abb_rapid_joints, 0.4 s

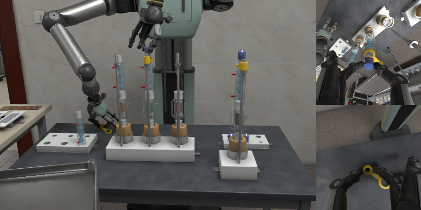R joints 74 53 -125 102 -59 1 53, 275 -324 23, -42 4 -91, 11 99 0, 15, tips 0 -19 144, 23 94 136, 0 14 146, -23 95 135. L joints 120 10 -103 98 -67 18 45, 526 -62 428, 17 -18 -97, 72 69 0, 21, tips 0 21 144, 23 -83 144, 0 -18 146, -23 -78 145. Torso joints 795. Base. Camera 1784 99 611, -95 -10 -31, -9 100 -3
T_ROB_R: MoveAbsJ [74.0,52.7,-125.2,102.0,-59.5,1.1,53.3], vmax, fine, tool0;
T_ROB_R: g_MoveTo 15.4;
T_ROB_R: Set_thumb [0.0,-18.7,143.9];
T_ROB_R: Set_index [23.0,94.2,136.4];
T_ROB_R: Set_middle [0.0,14.4,145.7];
T_ROB_R: Set_ring [-23.0,95.0,135.5];
T_ROB_L: MoveAbsJ [119.7,10.3,-102.8,97.5,-67.4,17.8,45.2], vmax, fine, tool0;
T_ROB_L: g_MoveTo 21.0;
T_ROB_L: Set_thumb [0.0,20.6,144.3];
T_ROB_L: Set_index [23.0,-83.0,143.7];
T_ROB_L: Set_middle [0.0,-18.1,146.3];
T_ROB_L: Set_ring [-23.0,-77.6,144.9];
Set_torso [794.6];
Set_base [0.0,0.0,0.0];

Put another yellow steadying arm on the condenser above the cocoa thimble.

T_ROB_R: MoveAbsJ [76.6,54.4,-124.3,105.6,-62.4,1.3,54.4], vmax, fine, tool0;
T_ROB_R: g_MoveTo 0.8;
T_ROB_R: Set_thumb [0.0,-7.6,140.2];
T_ROB_R: Set_index [23.0,84.8,142.2];
T_ROB_R: Set_middle [0.0,-2.5,138.8];
T_ROB_R: Set_ring [-23.0,84.5,142.7];
T_ROB_L: MoveAbsJ [119.4,10.4,-102.9,97.7,-67.2,17.5,45.2], vmax, fine, tool0;
T_ROB_L: g_MoveTo 23.9;
T_ROB_L: Set_thumb [0.0,22.6,144.4];
T_ROB_L: Set_index [23.0,-84.3,143.5];
T_ROB_L: Set_middle [0.0,-19.5,145.4];
T_ROB_L: Set_ring [-23.0,-78.1,144.9];
Set_base [0.0,-0.1,0.0];
